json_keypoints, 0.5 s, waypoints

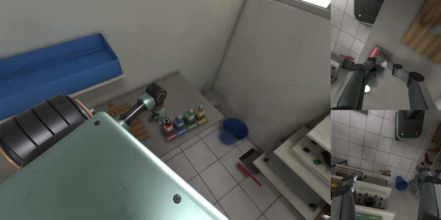R 376 -404 368, 0 0 -100, 0 100 0, 126, tips 0 -75 146, 12 74 147, -12 74 147. L 392 324 186, -1 -5 -100, -15 99 -5, 4, tips 0 11 145, 12 -11 146, -12 -10 146. Base. Head 40 55. Camera 108 45 875, 44 37 -82, 64 -77 0
{"right": {"points": [375.8, -404.5, 487.6, 375.5, -477.5, 367.5, 375.5, -331.4, 367.6], "thumb": [0.0, -74.9, 145.6], "index": [11.5, 73.7, 146.7], "middle": [-11.5, 73.7, 146.7]}, "left": {"points": [393.0, 330.7, 305.6, 390.0, 336.1, 185.1, 393.7, 312.0, 186.4], "thumb": [0.0, 10.9, 145.0], "index": [11.5, -11.2, 146.4], "middle": [-11.5, -10.1, 146.2]}, "base": [0.0, 0.0, 0.000], "head": [0.696, 0.961]}

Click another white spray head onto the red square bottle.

{"right": {"points": [376.0, -404.5, 487.4, 375.7, -477.4, 367.4, 375.7, -331.3, 367.5], "index": [11.5, 73.6, 146.8], "middle": [-11.5, 73.6, 146.8]}, "left": {"points": [442.7, 312.1, 313.4, 442.6, 316.2, 193.1, 446.2, 296.5, 194.1], "thumb": [0.0, 5.9, 143.0], "index": [11.5, -6.2, 144.4], "middle": [-11.5, -7.1, 145.2]}, "head": [0.694, 0.961]}
